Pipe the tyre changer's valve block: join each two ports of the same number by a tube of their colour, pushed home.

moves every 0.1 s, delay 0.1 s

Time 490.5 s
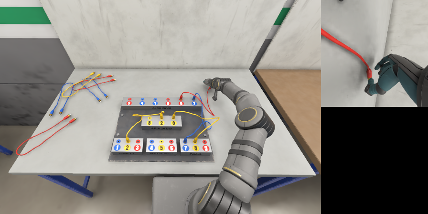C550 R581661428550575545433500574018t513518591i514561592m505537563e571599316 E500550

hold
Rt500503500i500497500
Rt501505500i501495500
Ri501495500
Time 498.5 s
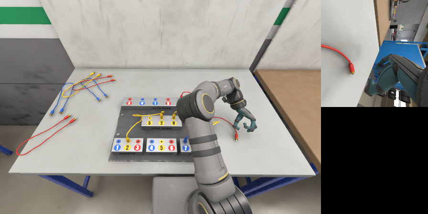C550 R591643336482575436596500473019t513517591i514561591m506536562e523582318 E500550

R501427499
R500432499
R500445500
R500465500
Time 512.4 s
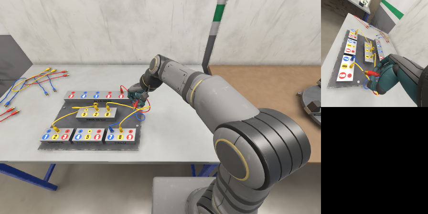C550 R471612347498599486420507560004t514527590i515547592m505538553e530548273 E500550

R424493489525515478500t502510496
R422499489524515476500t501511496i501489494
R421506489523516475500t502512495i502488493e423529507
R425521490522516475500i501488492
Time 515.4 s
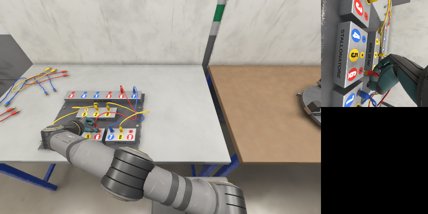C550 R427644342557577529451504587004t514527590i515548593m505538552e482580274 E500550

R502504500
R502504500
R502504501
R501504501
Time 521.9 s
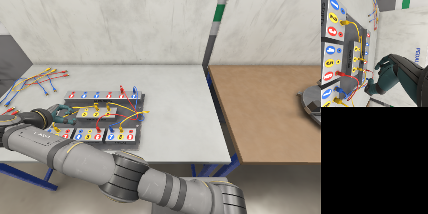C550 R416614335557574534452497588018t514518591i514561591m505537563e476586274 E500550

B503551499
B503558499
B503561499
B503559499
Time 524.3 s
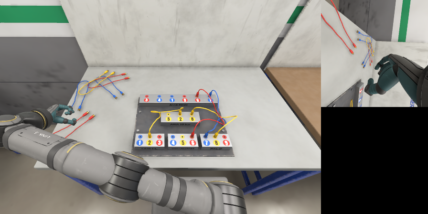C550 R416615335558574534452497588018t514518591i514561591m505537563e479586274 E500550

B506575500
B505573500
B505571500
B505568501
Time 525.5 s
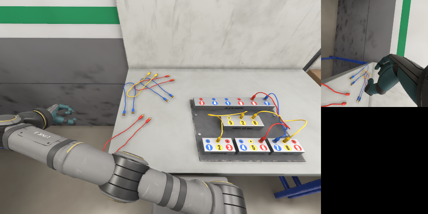C550 R417615335558574534452497588018t514518591i514561591m505537563e479586274 E500550

B500509500
hold
hold
hold
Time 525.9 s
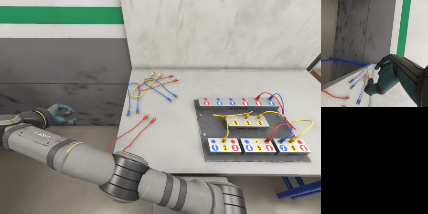C550 R417615335558574534452497588018t514518591i514561591m505537563e479586274 E500550

hold
hold
hold
R509505512498502503500t500503500i500497500
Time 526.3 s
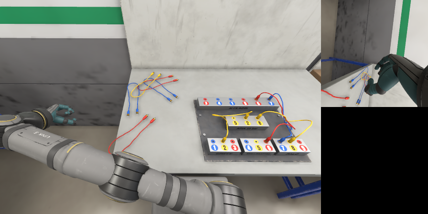C550 R416615335558574534452497588018t514518591i514561591m505537563e479586274 E500550

R517512525496504507500t500505500i500495500
R527520542493508513500
R534525553491511518500t500500499i500499500
R540529561490514523500t500502499i500497499m500500498
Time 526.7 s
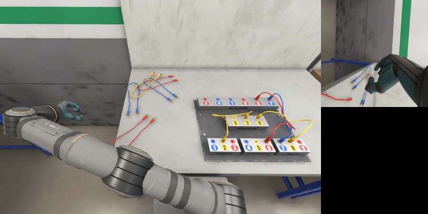C550 R421619343553580528456498590012t514522591i514557591m505537562e481582275 E500550

R543532564489516526500t500501500i500499500m501500500
R544532565489517529500t500501500i500497500
R544532564490517531500i500500501m500500501
R544531564492517532500t500501500i500498500
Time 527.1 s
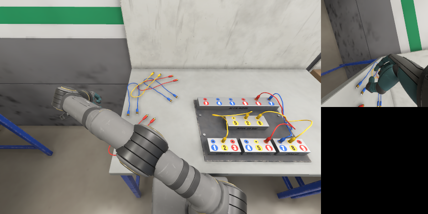C550 R433629362533594511472499596010t514523590i514555591m506537562e489575284 E500550

R545529564493517533500t501500500i500501500
R546527565495518533500
R547525567496517532500i500501500
R546523566498516530500
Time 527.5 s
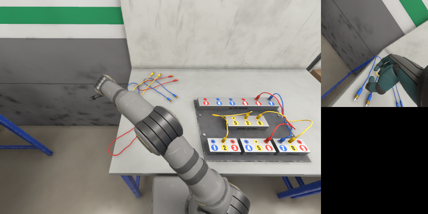C550 R447640383496600500493500600011t515523590i515556591m505537562e499573297 E500550

R545521564500514527500
R539522556501512522500
R533523546501510517500
R523526531501506511500
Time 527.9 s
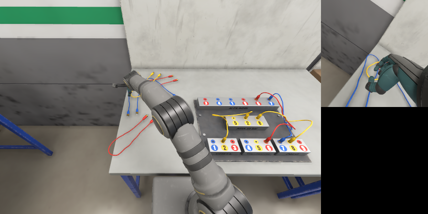C550 R457646400473596501506500600011t515523590i515556591m505537562e505576305 E500550

R514526518
R507520508
hold
hold
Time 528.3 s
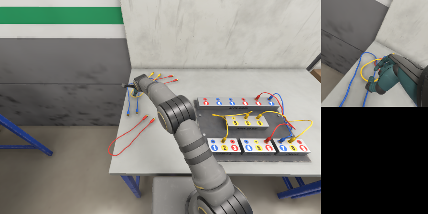C550 R461653406466594503510500600011t515523590i515556591m505537562e509581311 E500550

hold
hold
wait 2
R498508500
R496516500
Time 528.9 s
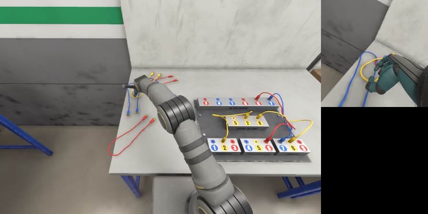C550 R461654406466594504510500600011t515523590i515556591m505537562e509582312 E500550

R495524499499500500500
R496526499
R497524499
R498519500t500502500i500498500
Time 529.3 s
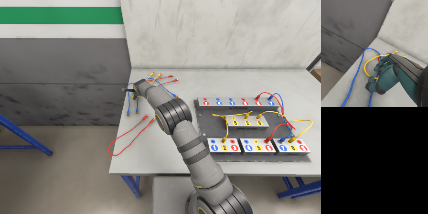C550 R460661406466594503510501600011t515523590i515556591m505537562e507585313 E500550

R499513500t500505500i501495500
hold
Ri501495500
Ri500495500
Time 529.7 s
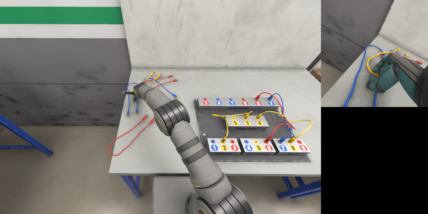C550 R459665406466594503510501600005t515527590i515552591m505537562e506588314 E500550

hold
Rt499501500i500496500
Rt499502500i500496500
Rt500503500i501496500
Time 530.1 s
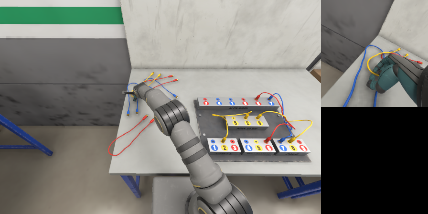C550 R459665406466594503510500600001t515528590i515547591m505537562e506588314 E500550

Rt500503500i501496500
Rt500504501i501496500
Ri500496500
Rt500504500i500496499
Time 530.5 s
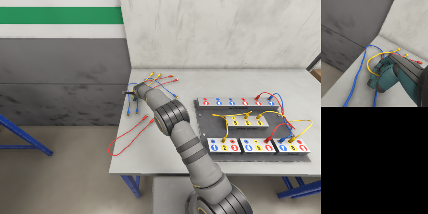C550 R459664406466594503510500600000t515530591i516544592m505537562e506588314 E500550

Rt500503498
Rt501507496i502493495m500500497
Rt501510494i502490493
R501499500
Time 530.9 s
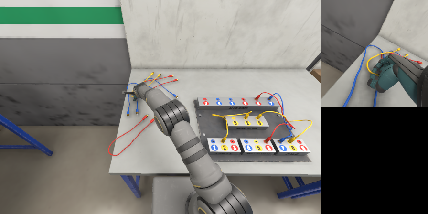C550 R459665406466594503510501600000t516531590i519543592m505537560e506588314 E500550

R501488500m500500497
R502475501
R506457502500500502500t500508497i501492496m500500497
R511443504501500504500t500505498i500495497m500500497
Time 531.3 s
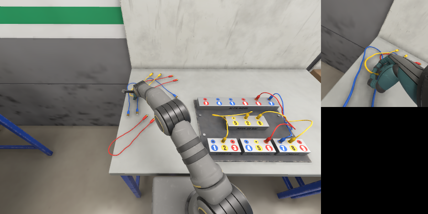C550 R460659406466594503510501600000t515531590i516543591m505537557e507585313 E500550

R518431507501500508500t500504499i501496498
R523424509501500511500m500500498
R526420510501500514500m500501498
R528419510501500516500i500495497
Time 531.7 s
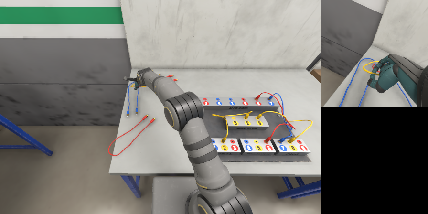C550 R464641408459591504510500599000t515531590i517544592m505537555e513578311 E500550

R529419511502499518500
R529419511502499519500
R529419511502499519500
R529420511502500518500
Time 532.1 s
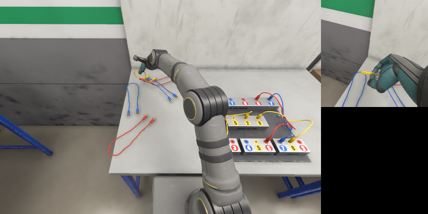C550 R473613412441580505510500600000t515531590i516544592m505538554e528569310 E500550

R528421511502500517500
R527425510501500516500
R525431509501500513500t500506498i501494497
R522441508501500511500t500507497i501493496
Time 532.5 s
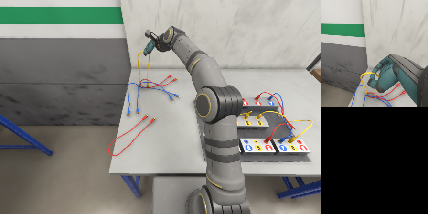C550 R480591415429570507510500600000t515531591i516544592m505538554e533568310 E500550

R515459505t501508496m500500499
Ri502491495
Rt501509495i502491494
Rt501510495i502490494
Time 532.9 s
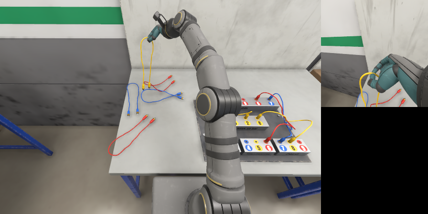C550 R484579416424565507510500600000t515531591i516544592m505538553e534571312 E500550

R501499500
hold
hold
hold
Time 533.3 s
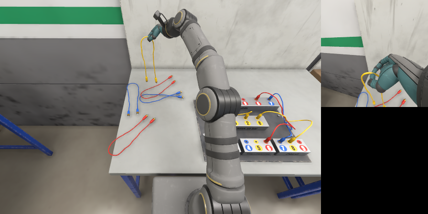C550 R484578416424565507510500600000t515531591i516544592m505538553e534571312 E500550

hold
hold
hold
B499499500
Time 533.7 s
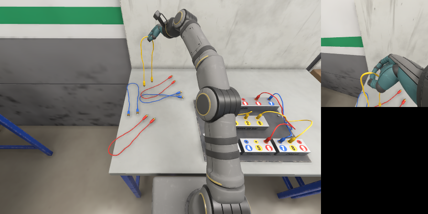C550 R484579416424565507510500600000t515531591i516544592m505538553e534571312 E500550

B494493500
B487483500
B479472500
B472463500
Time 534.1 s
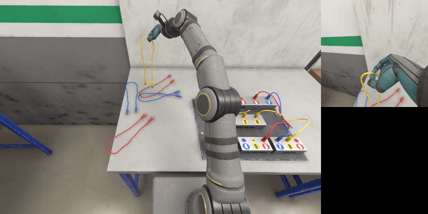C550 R485579416424565507510500600000t515531591i516544592m505538553e535571312 E500550

Rt501509495i502491494 B465456499
Rt500506497i501494496 B461451499
Rt500504498i501495497 B458447499
B458446500
